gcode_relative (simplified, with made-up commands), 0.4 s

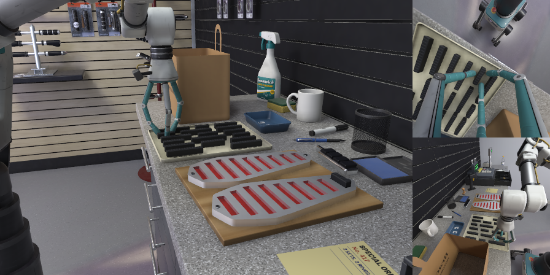R 448 96 21, 0 0 -100, -14 99 0, 30, tips 0 -22 199, 18 11 199, -18 11 200. Base. Camera 432 -833 323, 13 94 -33, 99 -14 -1

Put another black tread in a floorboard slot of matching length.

G91 G1 X0.0 Y0.0 Z0.0 A0.0 B0.0 C0.0 S3.2
M100 (thumb) 0.0 10.9 0.0
M100 (index) -7.0 -4.3 0.0
M100 (middle) 6.7 -4.3 0.1
